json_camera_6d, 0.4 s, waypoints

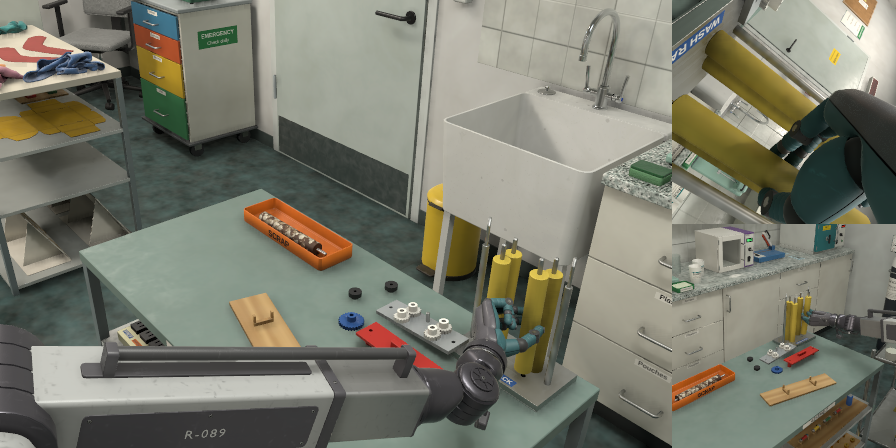R 315 163 1112, 90 -17 40, -43 -47 77, 24, tips 15 26 122, 24 65 123, 6 65 122, -8 29 64, -17 31 56. Base. Camera 818, 2 -87 -49
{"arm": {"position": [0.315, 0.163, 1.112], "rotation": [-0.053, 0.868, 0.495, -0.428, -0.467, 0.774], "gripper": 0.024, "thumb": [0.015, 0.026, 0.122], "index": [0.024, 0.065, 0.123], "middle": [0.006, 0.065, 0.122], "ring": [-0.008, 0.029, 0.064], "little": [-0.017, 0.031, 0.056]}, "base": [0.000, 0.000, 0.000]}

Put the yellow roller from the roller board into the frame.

{"arm": {"position": [0.321, 0.162, 1.117], "rotation": [-0.055, 0.872, 0.486, -0.434, -0.460, 0.775], "gripper": 0.009, "thumb": [0.017, 0.047, 0.115], "index": [0.022, 0.053, 0.120], "middle": [0.006, 0.056, 0.119], "ring": [-0.009, 0.029, 0.063], "little": [-0.016, 0.031, 0.057]}, "base": [0.000, 0.000, 0.000]}
